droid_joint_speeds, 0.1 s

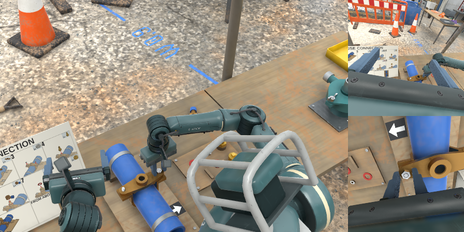R joints 90 14 -84 87 -90 97 -107, 460 -7 149, 0 -1 -100, 0 100 -1, 27. L joints 25 97 44 124 -72 72 30, 330 291 535, 90 -33 -29, -35 -94 -1, 110. Torso joints 343. Base. Camera -317 457 1327, 58 -39 -71, -54 -84 2

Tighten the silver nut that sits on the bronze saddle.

[-0.01, 0.04, 0.01, 0.06, 0.01, 0.00, 2.01, 0.89, 0.00, 0.01, 0.00, 0.00, 0.00, 0.00, 0.00, 0.00, 0.000, 0.000, 0.000, 0.00]
